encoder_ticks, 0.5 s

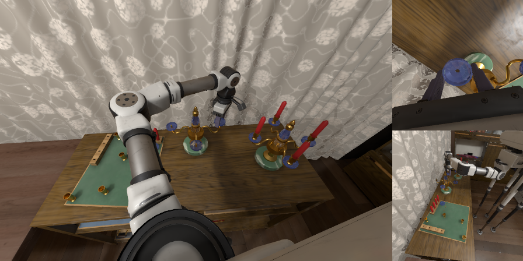R joints -15 100 91 94 81 90 58, 701 -283 971, 1 3 -100, -69 73 1, 53. Torso joints 655. Base. Camera 246 -23 1447, 66 -20 -73, -29 -96 0
1880,3184,3080,3112,2973,3074,2708,53,655,0,0,2048

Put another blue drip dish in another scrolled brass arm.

1880,3176,3088,3118,2981,3066,2703,48,655,0,0,2048
